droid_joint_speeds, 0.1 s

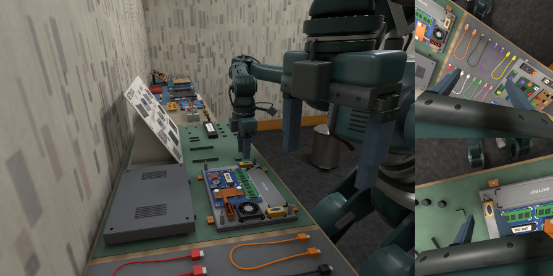R joints 101 44 -97 124 97 -86 78, 360 -138 59, 0 0 -100, -2 100 0, 42. L joints 145 58 -117 98 -61 107 -125, 398 325 266, 0 0 -100, -30 95 0, 96. Torso joints 267. Base. Camera 570 576 407, -12 -92 -37, -99 15 -5

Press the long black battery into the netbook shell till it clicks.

[-0.03, 0.63, -0.03, 0.10, -0.10, -0.06, -1.17, 0.51, 0.29, -0.06, -0.42, 0.07, 0.11, -0.19, 1.94, 0.18, 0.013, 0.000, 0.000, 0.00]
